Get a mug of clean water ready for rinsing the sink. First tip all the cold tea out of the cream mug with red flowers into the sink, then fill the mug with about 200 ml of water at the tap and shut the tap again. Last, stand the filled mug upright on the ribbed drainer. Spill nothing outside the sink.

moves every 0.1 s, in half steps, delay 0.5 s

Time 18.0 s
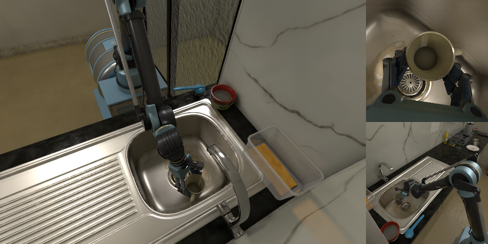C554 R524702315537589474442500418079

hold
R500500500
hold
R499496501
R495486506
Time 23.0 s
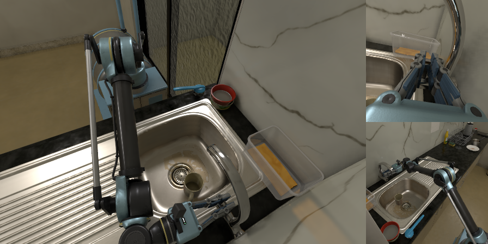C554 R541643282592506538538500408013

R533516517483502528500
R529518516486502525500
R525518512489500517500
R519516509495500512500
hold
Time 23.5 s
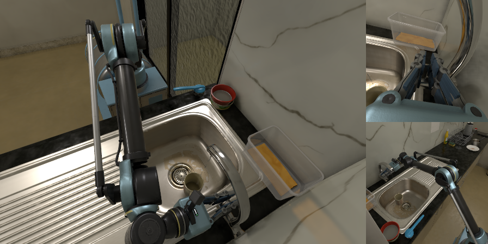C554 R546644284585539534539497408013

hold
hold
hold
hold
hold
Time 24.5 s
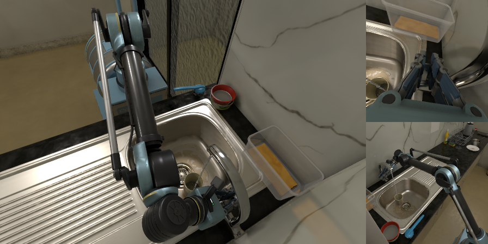C554 R550646286578555531540494409013

hold
hold
hold
hold
hold
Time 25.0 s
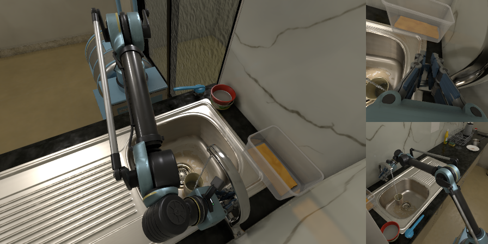C554 R550646286578554531540494409013

hold
hold
hold
hold
hold
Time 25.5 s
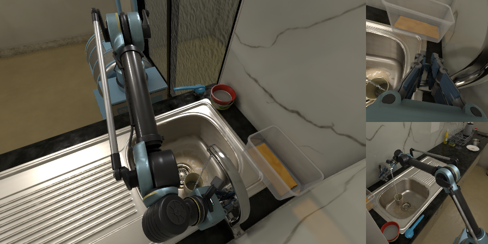C554 R550646286578554531540494409013

hold
hold
hold
hold
hold
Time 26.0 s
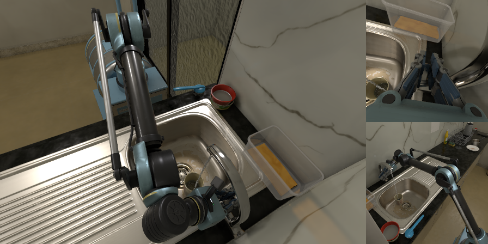C554 R550646286578554531540494409013

hold
hold
hold
hold
hold
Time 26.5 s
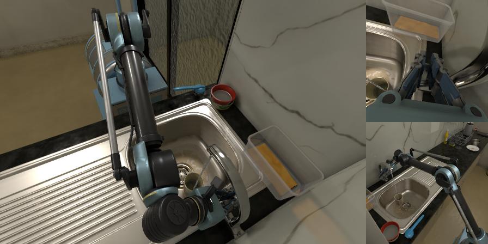C554 R550646286578554531540494409013

hold
hold
hold
hold
hold
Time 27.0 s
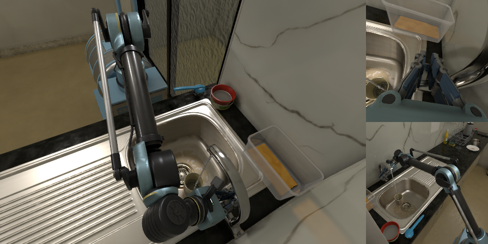C554 R550646286578554531540494409013

hold
hold
hold
hold
hold
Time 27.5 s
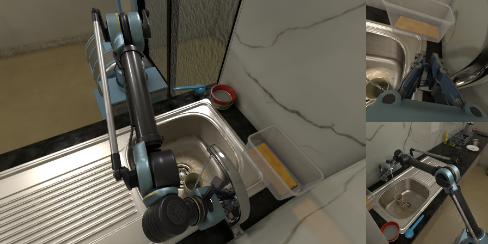C554 R550646286578554531540494409013

hold
hold
hold
hold
hold
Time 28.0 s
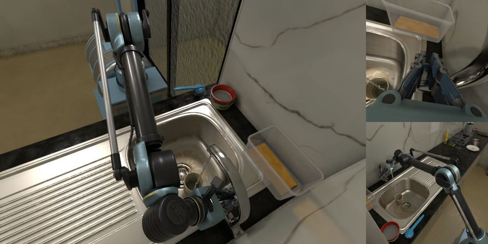C554 R550646286578554531540494409013

hold
hold
hold
R500502500505504491500
R494498497512504481500
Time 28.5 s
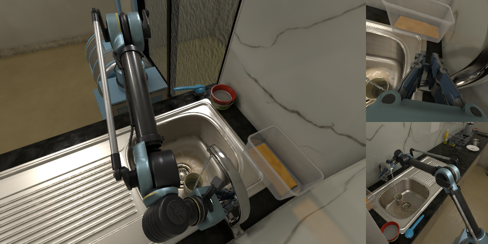C554 R550646286578554531540494409013

R485492492517502472500
R478486488520502469500
R474486487520502467500
R471486484520504467500
R465490482520504469500
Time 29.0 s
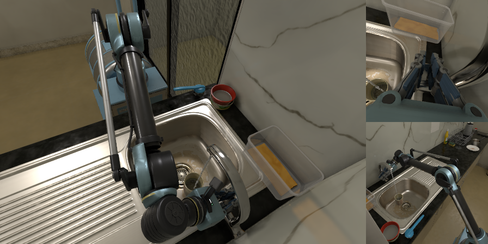C554 R549646286582548532539494408013

R464492480517504472500
R467496483513504482500
R472498486507504493500
R477498487
hold
